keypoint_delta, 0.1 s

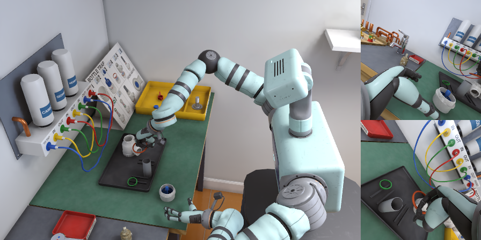R -135 865 981, 11 98 18, -97 7 23, 0, tips 15 32 91, 16 44 92, 5 37 54. L -9 940 756, -45 32 84, 88 0 47, 80, tips 13 7 104, 18 -86 105, 3 -86 105. Base. Camera 991, 0 60 80, 100 0 0

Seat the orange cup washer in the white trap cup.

R497505429507494518506495516t501504499i500496498m500500500 L500500500496500498504500502t500500500i500500500m500501500 B500500500
